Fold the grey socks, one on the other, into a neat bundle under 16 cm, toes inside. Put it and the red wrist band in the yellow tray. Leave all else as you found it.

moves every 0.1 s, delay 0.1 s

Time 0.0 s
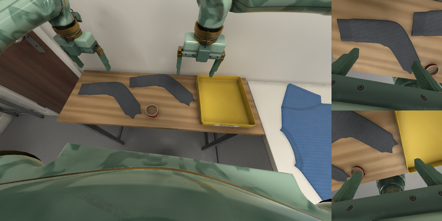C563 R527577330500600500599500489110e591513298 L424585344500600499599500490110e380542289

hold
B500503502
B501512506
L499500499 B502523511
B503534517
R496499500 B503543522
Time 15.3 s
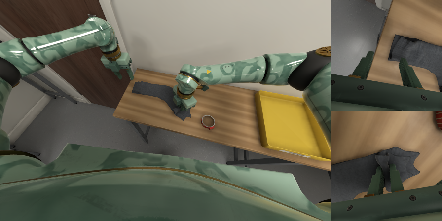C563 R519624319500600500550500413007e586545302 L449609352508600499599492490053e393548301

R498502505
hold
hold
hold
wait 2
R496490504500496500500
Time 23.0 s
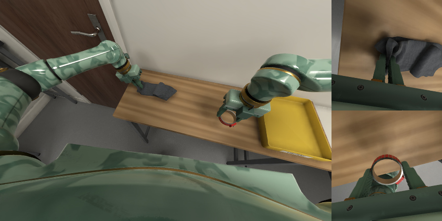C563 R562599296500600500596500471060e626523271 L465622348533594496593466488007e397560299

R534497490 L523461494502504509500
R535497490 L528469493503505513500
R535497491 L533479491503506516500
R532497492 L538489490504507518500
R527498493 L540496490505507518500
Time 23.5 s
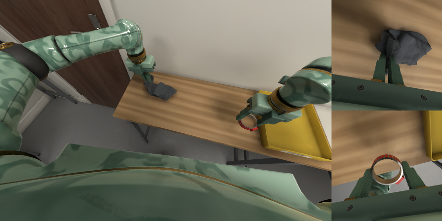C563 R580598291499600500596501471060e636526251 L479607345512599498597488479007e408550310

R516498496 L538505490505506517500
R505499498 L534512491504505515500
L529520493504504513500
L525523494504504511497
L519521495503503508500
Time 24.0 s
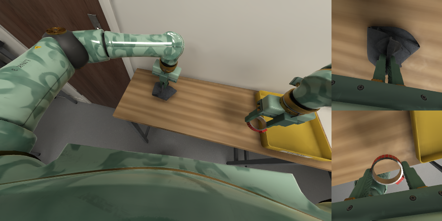C563 R585597290500600500596500471060e638528242 L497613341483598505594518470007e436546318

L513515496502502505520
L505507499501501501500
L499500501500500498517
L498496501499500496500
L502496499498500495500
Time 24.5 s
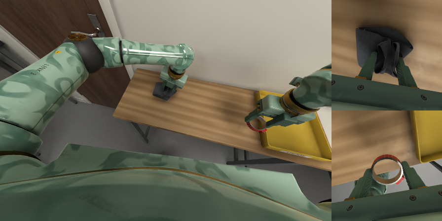C563 R585597290500600500596500471060e638528242 L502618341479597508592523468040e445549317

L514498496497500494500
L525498493497501493504
L529496490498504494500
L526493489499507496510
L522489487500512499500
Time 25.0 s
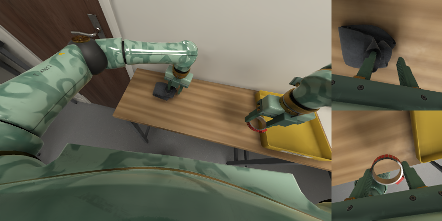C563 R585597290500600500596500471060e638528242 L511616338489599504593512464053e447550317

L518486485502516502510
L516485484503519503500
L515484484503519504508
L514485485502518504500e515494498
L513487487502517503500
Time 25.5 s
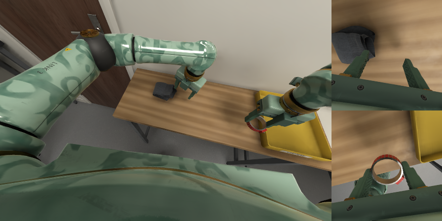C563 R585597290500600500596500471060e638528243 L521609331487599511577517438072e455546317

L509491491501511502500
L503496497
hold
hold
L488503506
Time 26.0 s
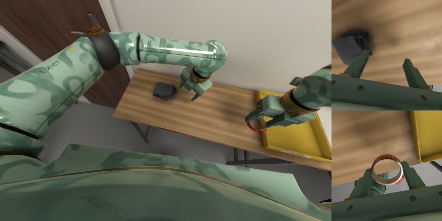C563 R585597290500600500596500471060e638528242 L524606328486598514568519429072e459545316

L476506512500500499508
L464509518
L458512522499501499500
L465517518
L475521512
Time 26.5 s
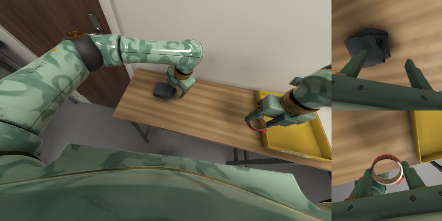C563 R585597290500600500596500471060e638528242 L508610335488598513568518429080e446548318

L487524507
L494525504500500500496
L497522502
L497516502501500501488
L497509504502500501500
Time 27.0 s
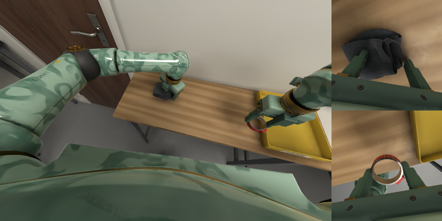C563 R585597290500600500596500471060e638528242 L503622338488598513567518428064e440556316

L496504504502500502487
L494501505503500502500
L495502505503500503490
L494502506503500503490
L495502505504500504490
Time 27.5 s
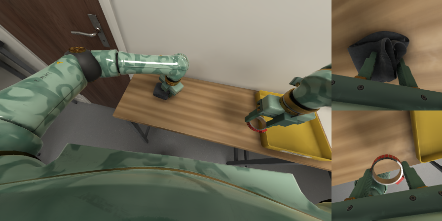C563 R585597290500600500596500471060e638528243 L501624341483597518566524429041e441557316

L494502505506500505490e504502499
L494502505507500507490e507502499
L494502505509500508490
L495502504510500509490
L497502503506499506490
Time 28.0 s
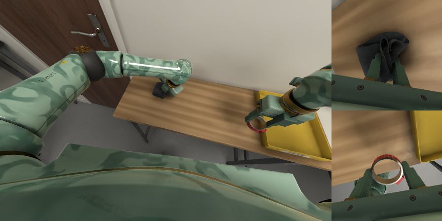C563 R585597290500600500596500471060e638528243 L498624344472591530562541433016e443556316

L498502501502499502492
L498502501
L499502501500500500493
L498497501500500500494
L497489502500500500494
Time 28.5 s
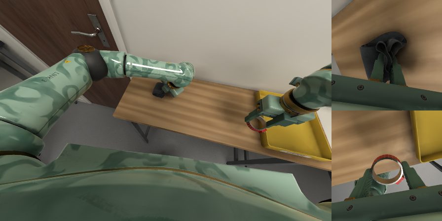C563 R585597290500600500596500471060e638528243 L498623344469589534561546436012e446556316

L496477503
L496466502
L496455498
L497452493
L497456492
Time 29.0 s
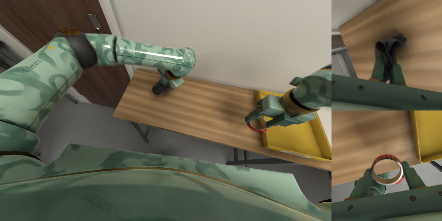C563 R585597290500600500596500471060e638528242 L496607344470589534561545435012e443546318

L498464492
L499479495
hold
hold
hold
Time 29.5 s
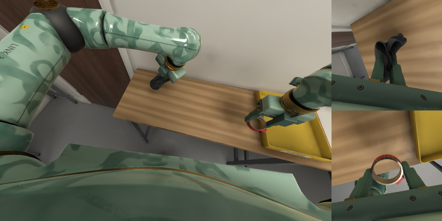C563 R585597290500600500596500471060e638528242 L495595342469589533561545435012e441534319

hold
L500499499
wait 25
B500499499
B499494494
B499486487
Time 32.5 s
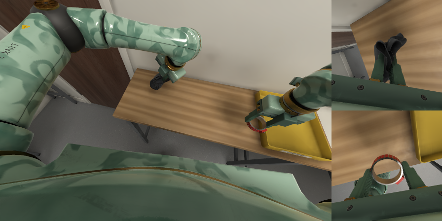C563 R585597290500600500596500471060e638528242 L496595342469589533561545435012e442534319

B498477479
B497469472
B496463466
B496458461
B495454457
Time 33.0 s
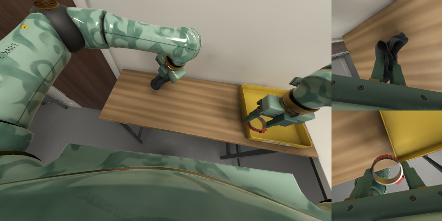C563 R585597290500600500596500470060e638528242 L496595342469589533561545435012e442534319

B494451454
L501499499500501501500 B494449453
L499499499 B494447451
B494449452
B494451454
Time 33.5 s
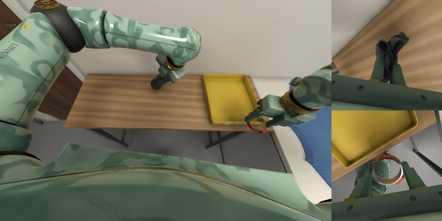C563 R585597290500600500596500470060e638528242 L496595342469589533561546435012e442534319

B495454457
B496459462
B496465467
B497471473
B498478479
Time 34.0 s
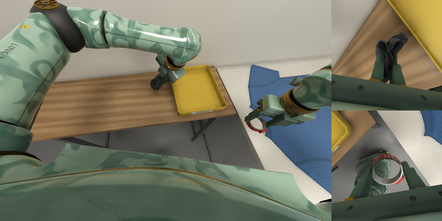C563 R585597290500600500596500471060e637528242 L495595342468589533561546435012e441534319

B499486487
hold
hold
hold
hold
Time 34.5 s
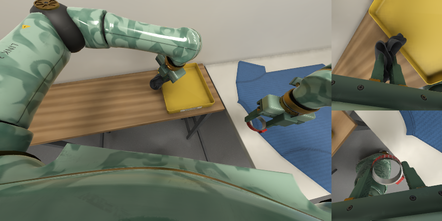C563 R585597290500600500596500471060e638528242 L495595342468589533561546435012e441534319

hold
hold
hold
hold
hold
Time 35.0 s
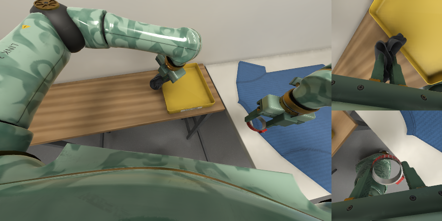C563 R585597290500600500596500471060e638528242 L495595342469589533561546435012e442534319

hold
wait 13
R498500501 L508499508500506500500
R497500503 L518499518500511500500
R496501504 L526500526500515500500
R497501503 L529500530500518500500
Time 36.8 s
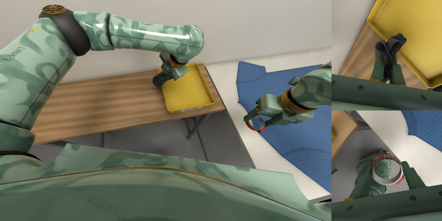C563 R585597291500600500596500471060e638527244 L500595347472589536554545430012e444536319

R496501503 L531499531500520500500
R496500503 L532499531501520500500
R496500503 L530502529501520499500
R496501503 L526506525501519499500
R496501504 L520516520501514500500
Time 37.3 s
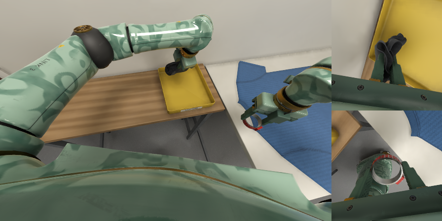C563 R583598293500600500596500470060e637527247 L515596363485589542529545415011e454544317

R496500504 L515527514501508500500
R496500504 L510536505
R496501503 L505539498500502499500
R496501503 L502535493
R496500503 L502529490499501500500
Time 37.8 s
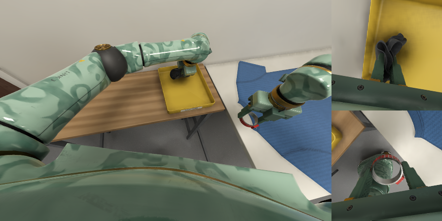C563 R581599295500600500596500470060e636526251 L521612367490589544520545413011e461553314

R496500503 L502523489498501500500
R497501503 L502518489497500499510
R497501503 L501510490495500499508
R496501504 L501503491493500498515
R496500504 L501499493492500498500
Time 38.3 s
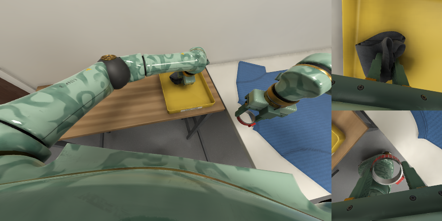C563 R579599297500600500596500471060e635525254 L522622362491592539520540411020e462559312

R496500503 L501498493492500499522
R496500503 L502493492493500499500
R496501503 L502487491494500499500
R496500503 L501476489493500498500
R495500505 L502465487490500498500
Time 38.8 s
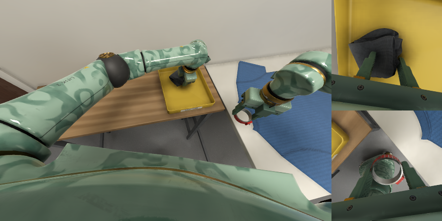C563 R577600299500600500596500471060e633525258 L523618358494596527522527406044e462558312

R490501511 L501458487487500497500
R482502519 L499457488484500497500
R472503529 L488462489485500497500
R465503536 L475471489488500498500
R461504540 L460483489
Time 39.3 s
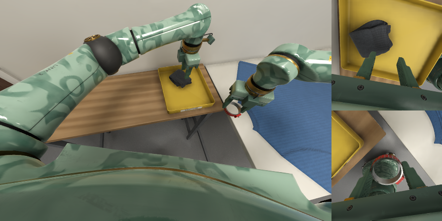C563 R567601308500600499596500470060e627524269 L521598351500600504522504403044e458549316

R460503541 L451493489
R460503541 L446498488499500500500
R461504540 L446499488
R462510540 L445500487
R466517536 L446500488
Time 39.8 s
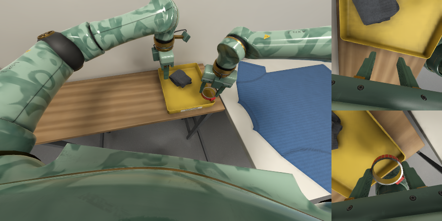C563 R547604329500600499596500470060e607526291 L496595345501600501522501402044e432548317

R477530524 L446500488
R489539512 L448500489
R498538503 L458500490
R501529500 L470499492
R502515500 L484500496
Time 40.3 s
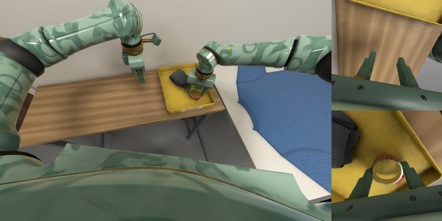C563 R538620338500600499596500470060e593537300 L471594340501600500522500403044e407547310

L493500498
L499500499
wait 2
R500500499
hold
L501499499
hold
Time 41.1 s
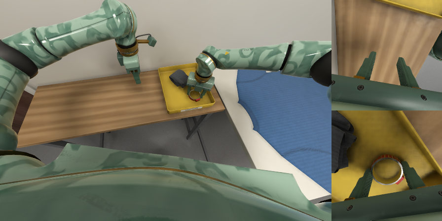C563 R538622338500600500596500470060e593539300 L468595339500600500522500403044e403547308

hold
hold
R500500499500500500510
R500500499500500500505
hold
R500499500
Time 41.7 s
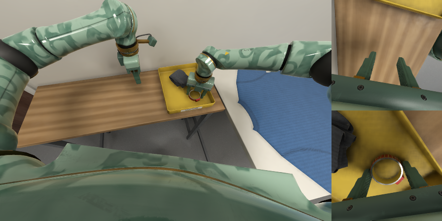C563 R538623338500600500596500470065e593539299 L469594339500600500522500403044e403547308

R500499500500500500510
hold
hold
hold
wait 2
R500496500
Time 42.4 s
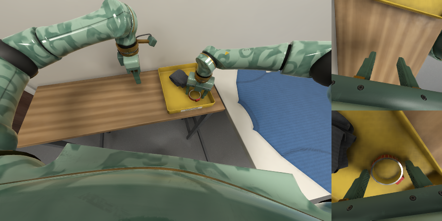C563 R538623338500600500596500470075e593539300 L469594339500600500522500403044e403547308

R500489500
R501477499
R502464497
R508458491
R516459482
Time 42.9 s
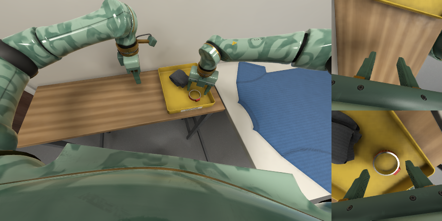C563 R539611337500600500596500471075e594533299 L469594339500600500522500403044e403547308

R523465475
R527470470
R526477471
R522482476 L500499500
R514488484
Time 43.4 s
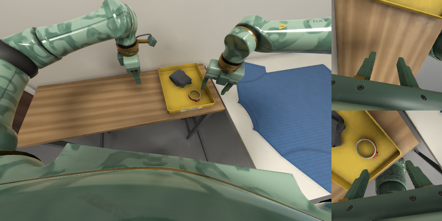C563 R551595325500600500596500471075e609522289 L469594339500600500522500403044e403547308

R507494492
hold
hold
hold
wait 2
R500500499
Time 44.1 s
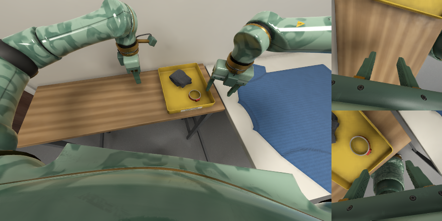C563 R554593322500600500596500471075e613520285 L469594339500600500522500403044e404547308

R501500499
hold
hold
hold
hold
hold
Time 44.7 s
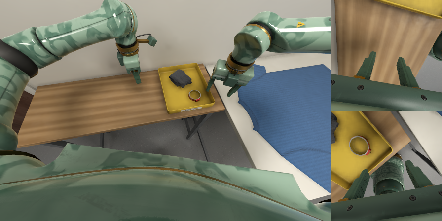C563 R554593322500600500596500471075e614520285 L469594339500600500522500403044e404547308

hold
hold
hold
hold
hold
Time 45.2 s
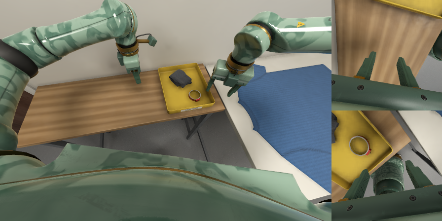C563 R554593322500600500596500471075e614520285 L469594339500600500522500403044e404547308

done
